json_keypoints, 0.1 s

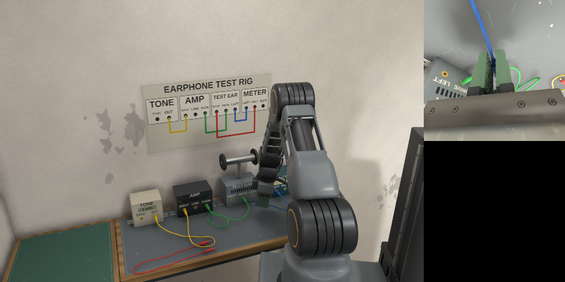R 187 -462 855, 8 0 -100, 2 100 0, 8. Base. Camera 170 579 1526, 18 -91 -38, -98 -18 -3
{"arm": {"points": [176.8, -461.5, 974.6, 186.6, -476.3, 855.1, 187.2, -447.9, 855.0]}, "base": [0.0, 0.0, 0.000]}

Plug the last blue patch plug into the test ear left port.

{"arm": {"points": [179.0, -468.8, 988.6, 185.4, -482.3, 869.0, 192.1, -463.1, 869.0]}, "base": [0.1, 0.0, 0.000]}
